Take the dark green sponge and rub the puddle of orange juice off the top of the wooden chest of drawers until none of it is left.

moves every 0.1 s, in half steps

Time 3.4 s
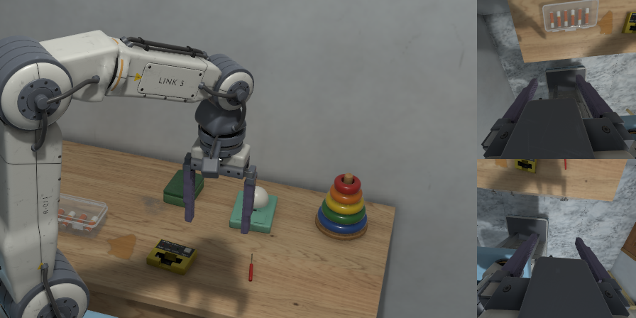C534 R504700497500600500597500474080e445618457 L397715552500600500596500474080e363620495

hold
R497506517502500499500
R494514543504500500500
R489526574506502499500
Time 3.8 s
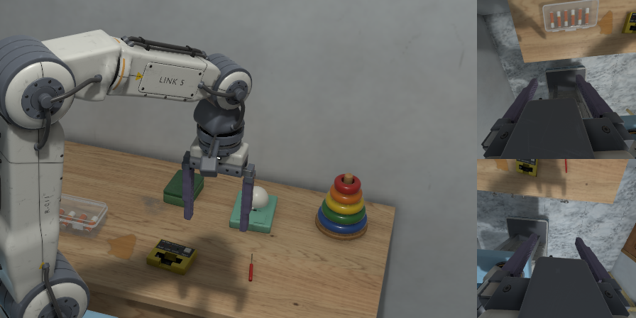C534 R503701501500600501597500474080e445618458 L397715552500600500596500474080e363620495

R485534603509502500500
R482540620508502498500
R479542628511502499500
R478544630511502499500
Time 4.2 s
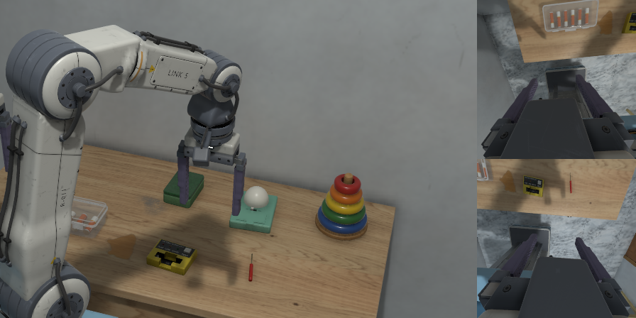C534 R500708521501600506596501473080e452619465 L398715552500600500596500474080e363620495

R479544632511502499500
R481544631511502499500
R481544631511502499500
R479544632511502499500
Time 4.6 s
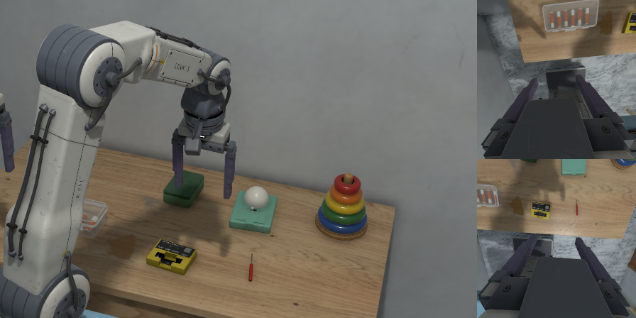C534 R496715543501599511596502472080e458622478 L398715552500600500596500474080e363620495

R479544632510502498500
R479544632510500498500
R481544631510500498500
R481544633511502499500
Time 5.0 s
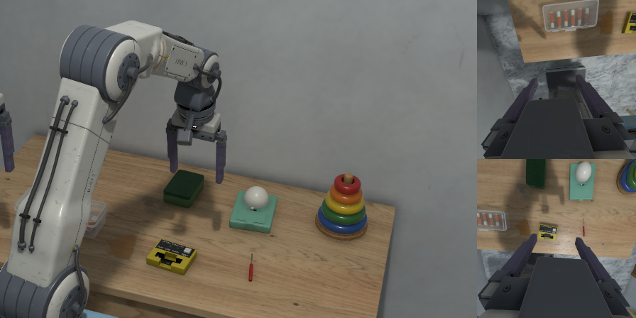C534 R493723565502599515596502471080e462629493 L397715552500600500596500474080e363620495

R481544633511502499500
R479544632509502500500
R479544632508502498500
R480548629
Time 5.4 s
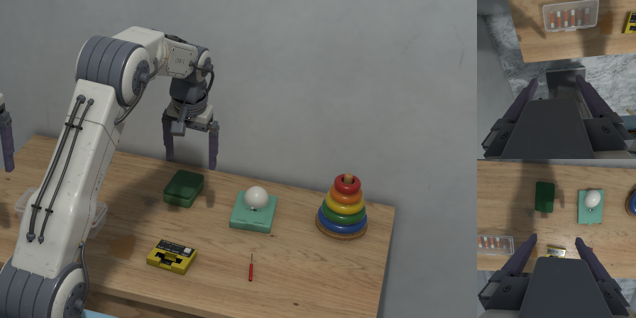C534 R490729584503598519595503470080e463640508 L398715552500600500596500474080e363620495

R481550628504502500500
R482558624503502501500
R483566619
R487574597502502499500
